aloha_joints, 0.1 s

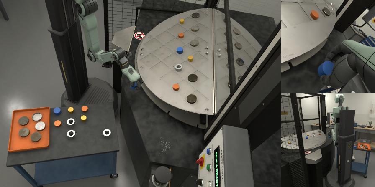R joints 22 1 134 2 -94 -3, 509 -148 927, 7 -3 -100, 94 -33 7, 41, tips 19 25 149, 31 85 150, 8 86 149, -13 51 67. Torso joints 624. Base. Camera 842 -1142 2292, -15 56 -81, 92 39 9
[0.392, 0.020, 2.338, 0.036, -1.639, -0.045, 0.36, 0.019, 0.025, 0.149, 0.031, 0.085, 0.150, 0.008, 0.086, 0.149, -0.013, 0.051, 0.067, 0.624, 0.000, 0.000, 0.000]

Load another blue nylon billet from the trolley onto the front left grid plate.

[0.258, 0.031, 2.372, -0.006, -1.674, 0.012, 0.23, 0.023, 0.062, 0.137, 0.028, 0.065, 0.145, 0.008, 0.066, 0.142, -0.013, 0.051, 0.067, 0.624, 0.000, 0.000, 0.000]
